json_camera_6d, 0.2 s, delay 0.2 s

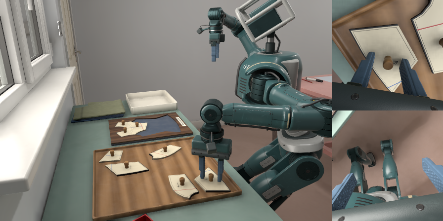R 250 -271 1454, 4 95 31, 29 -31 91, 110. L 138 200 877, 4 95 31, -92 -9 37, 42. Base. Camera 495, -5 -95 -31
{"right": {"position": [0.250, -0.271, 1.454], "rotation": [-0.957, -0.048, 0.287, 0.287, -0.307, 0.907], "gripper": 0.110}, "left": {"position": [0.138, 0.200, 0.877], "rotation": [-0.382, 0.298, -0.875, -0.924, -0.086, 0.374], "gripper": 0.042}, "base": [0.000, 0.000, 0.000]}

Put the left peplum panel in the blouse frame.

{"right": {"position": [0.250, -0.271, 1.454], "rotation": [-0.957, -0.048, 0.287, 0.287, -0.307, 0.907], "gripper": 0.110}, "left": {"position": [0.138, 0.200, 0.877], "rotation": [-0.381, 0.298, -0.875, -0.924, -0.087, 0.373], "gripper": 0.002}, "base": [0.000, 0.000, 0.000]}
